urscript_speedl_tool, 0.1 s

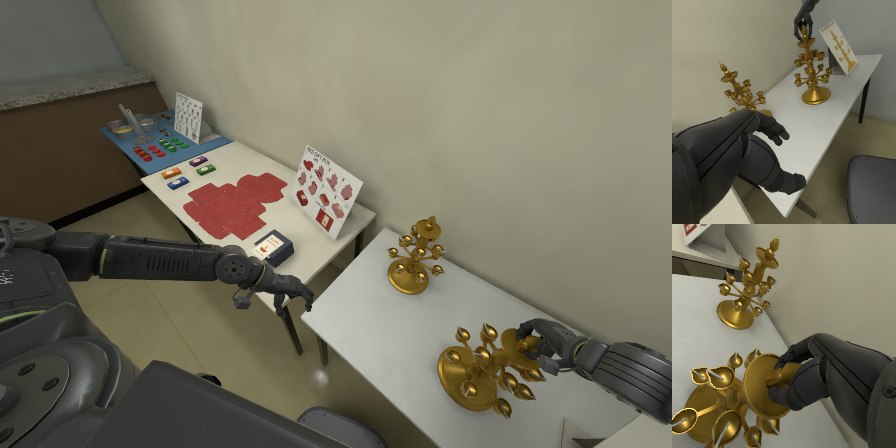R 419 539 151, -1 100 -3, 28 3 96, 21, tips 13 23 104, 21 55 106, 6 57 105, -8 35 47, -18 34 43. L -102 558 239, 13 94 -32, -93 0 -37, 50, tips 13 -8 105, 20 -70 105, 5 -71 105, -8 -34 55, -18 -33 50. Base. Camera 1582, 0 72 70, 100 0 0

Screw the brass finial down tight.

speedl(in_tool([0.000, 0.000, 0.000, -0.04, -0.04, 1.95]), a=5) # right
rq_move(236) # right
set_thumb([0.000, 0.000, 0.000]) # right
set_index([0.000, 0.000, 0.000]) # right
set_middle([0.000, 0.000, 0.000]) # right
set_ring([0.000, 0.000, 0.000]) # right
set_little([0.000, 0.000, 0.000]) # right
speedl(in_tool([0.000, 0.000, 0.000, 0.00, 0.00, 0.00]), a=5) # left
rq_move(97) # left
set_thumb([0.000, 0.000, 0.000]) # left
set_index([0.000, 0.000, 0.000]) # left
set_middle([0.000, 0.000, 0.000]) # left
set_ring([0.000, 0.000, 0.000]) # left
set_little([0.000, 0.000, 0.000]) # left
set_base([0.000, 0.000, 0.00])
